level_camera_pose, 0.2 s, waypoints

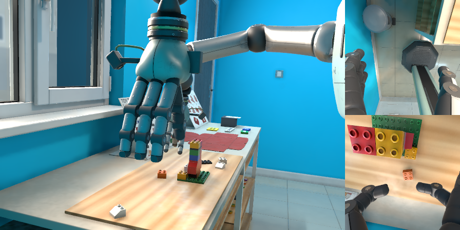R 24 239 1102, -3 99 11, -11 11 -99, 44, tips 0 -32 129, 23 100 132, 0 30 131, -23 102 129. L -10 94 471, 0 100 0, 36 0 93, 126, tips 0 76 145, 23 -74 147, 0 -74 147, -23 -74 147. Base. Camera 373, 1 12 99, 100 -5 0
R506560526497599511489511401044t500500500i500500500m500500500r500500500 L498524368500600500536500593126t500500500i500500500m500500500r500500500 B500500500

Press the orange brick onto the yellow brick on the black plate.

R503563526498599510460509409044i500504496
